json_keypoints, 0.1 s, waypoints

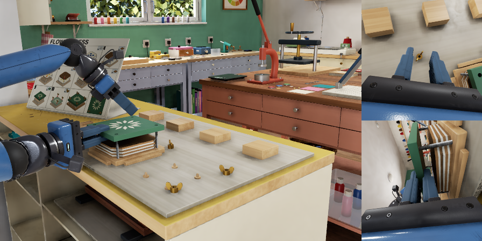R 446 -4 922, 98 19 0, 0 0 -100, 11. L 617 151 927, 62 -25 -75, -38 -93 0, 33. Base. Camera 78 -758 1163, 60 76 -25, 78 -63 -2
{"right": {"points": [328.0, -26.8, 921.8, 445.7, -3.8, 938.1, 445.8, -3.8, 906.7]}, "left": {"points": [543.2, 181.3, 1016.5, 607.0, 126.8, 926.7, 627.1, 175.9, 926.9]}, "base": [0.0, 0.0, 0.000]}

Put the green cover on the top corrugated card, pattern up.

{"right": {"points": [328.2, -27.5, 920.1, 445.8, -3.8, 930.7, 445.9, -3.8, 910.6]}, "left": {"points": [543.1, 181.2, 1016.4, 606.9, 126.6, 926.7, 627.1, 175.8, 926.9]}, "base": [0.3, 0.1, -0.001]}
